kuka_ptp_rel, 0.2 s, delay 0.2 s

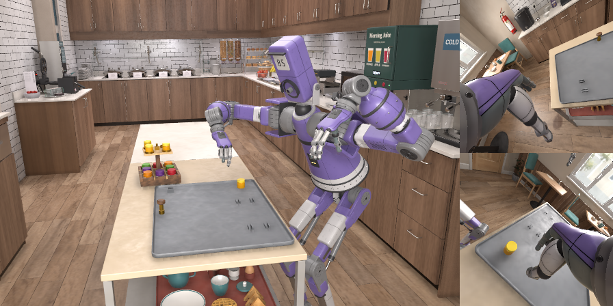R joints 123 82 -85 129 114 -63 -36, 381 -203 122, 1 0 -100, 20 98 0, 28, tips 15 17 124, 15 77 126, 6 44 74, -10 40 66. L joints 156 93 -78 119 94 -97 26, 389 392 300, 0 0 -100, -100 0 0, 96, tips 15 12 123, 21 -106 124, 4 -106 125, -13 -107 122. Torso joints 328. Base. Camera 1301 1219 632, -53 -80 -27, -83 56 -2

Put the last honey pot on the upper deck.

R: PTP_REL {A1 -1.27, A2 -2.42, A3 0.13, A4 0.67, A5 1.07, A6 -1.17, A7 -4.31}
R: GRIP(28.3)
